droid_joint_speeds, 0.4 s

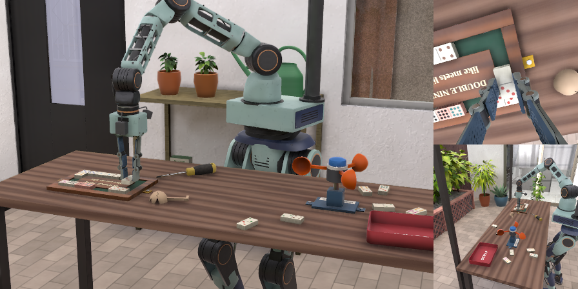R joints 40 56 41 91 -45 51 2, 562 -122 59, 0 -1 -100, -27 96 0, 27. Torso joints 386. Base. Camera 1825 1140 590, -78 -58 -24, -60 80 0

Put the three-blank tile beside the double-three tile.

[0.00, 0.07, -0.01, -0.01, -0.07, -0.04, 0.04, 1.00, -0.003, 0.000, 0.000, 0.000]
